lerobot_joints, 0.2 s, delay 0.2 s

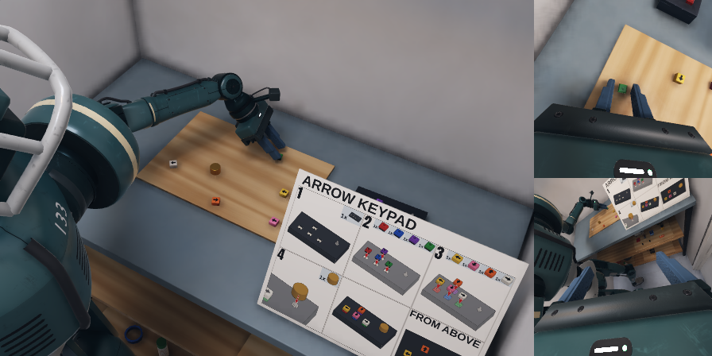R joints 38 72 -16 119 -47 81 -25, 344 -204 1179, -5 83 -55, 92 -17 -35, 110. L joints -35 42 55 70 85 -63 118, 230 699 837, 62 1 -78, 1 -100 -1, 29. Torso joints 452. Base. Camera 491 -307 1852, -19 65 -73, 95 30 2
{"right_j1.pos": 38.2, "right_j2.pos": 71.9, "right_j3.pos": -16.5, "right_j4.pos": 118.6, "right_j5.pos": -46.7, "right_j6.pos": 80.9, "right_j7.pos": -24.8, "right_grip.pos": 100, "left_j1.pos": -35.0, "left_j2.pos": 42.2, "left_j3.pos": 54.5, "left_j4.pos": 70.4, "left_j5.pos": 85.3, "left_j6.pos": -62.7, "left_j7.pos": 118.1, "left_grip.pos": 27, "t1.pos": 451.6, "forward.pos": 0.0, "left.pos": 0.0, "turn_left.pos": 0.0}

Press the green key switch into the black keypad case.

{"right_j1.pos": 38.2, "right_j2.pos": 71.9, "right_j3.pos": -16.5, "right_j4.pos": 118.6, "right_j5.pos": -46.7, "right_j6.pos": 80.9, "right_j7.pos": -24.9, "right_grip.pos": 100, "left_j1.pos": -33.6, "left_j2.pos": 42.2, "left_j3.pos": 53.2, "left_j4.pos": 69.0, "left_j5.pos": 85.0, "left_j6.pos": -61.8, "left_j7.pos": 117.5, "left_grip.pos": 27, "t1.pos": 451.6, "forward.pos": 0.0, "left.pos": -0.1, "turn_left.pos": 0.0}
